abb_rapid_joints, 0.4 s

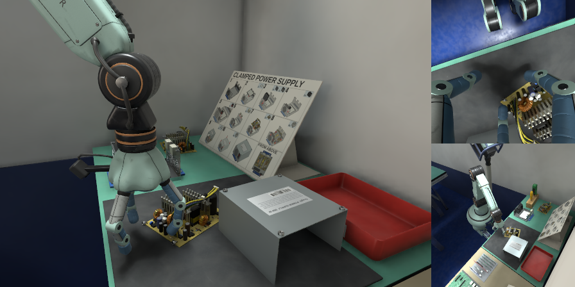R joints 18 0 132 7 36 -66, 304 -99 40, 0 0 -100, 73 68 0, 76, tips 0 -46 147, 40 23 146, -40 23 147. Torso joints 93. Base. Camera 247 -522 330, 39 87 -31, 91 -41 1
MoveAbsJ [18.2,-0.1,132.2,7.1,36.0,-66.4], vmax, fine, tool0;
g_MoveTo 75.8;
Set_thumb [0.0,-46.4,147.0];
Set_index [39.6,22.6,146.4];
Set_middle [-39.6,22.6,146.6];
Set_torso [92.5];
Set_base [0.0,0.0,0.0];

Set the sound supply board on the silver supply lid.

MoveAbsJ [17.3,-4.4,129.9,4.6,41.8,-65.6], vmax, fine, tool0;
g_MoveTo 75.7;
Set_index [40.0,23.1,146.4];
Set_middle [-39.9,22.4,146.5];
Set_base [0.0,0.1,0.0];
